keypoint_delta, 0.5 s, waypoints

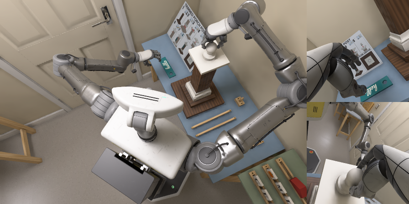R 211 788 574, 1 100 2, -100 0 5, 30, tips 13 18 134, 16 81 135, 7 47 80, -11 43 71. L -79 1137 725, 34 93 15, -85 37 -38, 54, tips 13 -16 134, 25 -86 135, 6 -86 135, -11 -86 131. Base. Camera 1997, -7 93 36, 100 8 0

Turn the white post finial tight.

R500500500481500506515499488t501515497i501487498m500500494r500500495 L499500500501500500501499499t500500500i500500500m500501500r500500500 B500500500
